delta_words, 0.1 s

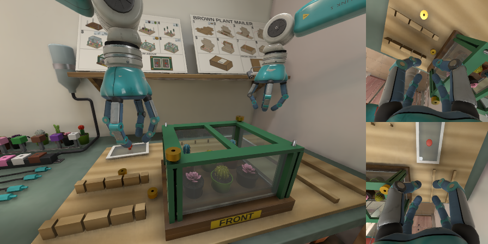R 274 69 407, 0 100 -1, 86 0 -50, 35, tips 0 -24 123, 24 0 123, 0 24 123, -24 0 123. L -100 99 228, 1 100 -4, 8 3 100, 35, tips 0 24 123, 24 0 124, 0 -24 123, -24 0 123. Base. Camera 1110, 0 29 96, 100 0 0

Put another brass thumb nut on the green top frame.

R right 32 up 1 away 8 tipaway 0 close 1t500500500i500500500m500500500r500500500 L left 37 down 34 away 35 tipnear 1 ccw 21 tipleft 1 open 1t500500500i500500500m500500500r500500500 B500500500
